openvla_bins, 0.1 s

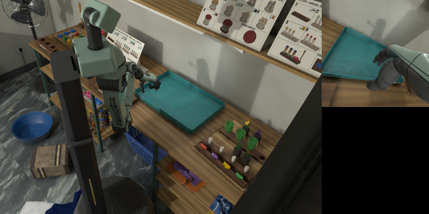R -77 -121 1943, 2 72 69, 92 -29 28, 70, tips 20 11 149, 31 101 150, 8 101 150, -13 48 80. Base. Camera 1400, 3 -74 -68

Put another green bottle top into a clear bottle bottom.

144 135 119 129 129 130 156 128 128 128 128 128 128 128 128 128 128 128 128 128 128 128
